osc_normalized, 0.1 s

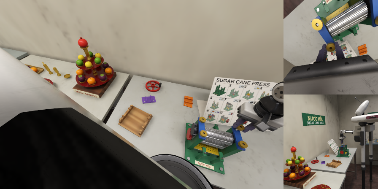R 648 -195 216, 0 0 -100, -2 100 0, 26. Base. Head 34 49. Camera 235 44 665, 54 37 -75, 57 -82 0

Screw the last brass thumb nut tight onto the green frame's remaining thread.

[-0.001, 0.001, -0.016, 0.000, 0.000, 0.000, 0.99, 0.000, 0.000, 0.000, 0.000, 0.000]
